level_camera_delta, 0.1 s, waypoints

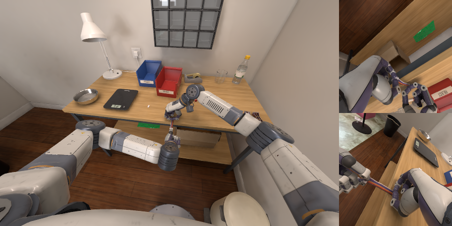R 15 505 438, -1 100 -5, -98 0 17, 0, tips 17 40 106, 20 51 108, 6 44 68, -10 41 61, -21 40 55. L 11 508 367, 15 0 99, 0 -100 0, 0, tips 18 -39 105, 19 -52 107, 7 -45 63, -10 -43 56, -22 -41 51. Head 8 46. Camera 1248, 0 71 70, 100 0 0

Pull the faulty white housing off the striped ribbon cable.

R500510500499501500501t500502499i500498499m500500501r501499501l500500500 L499500500500500500501t503480486i505520484m500501501r500500500l501500501
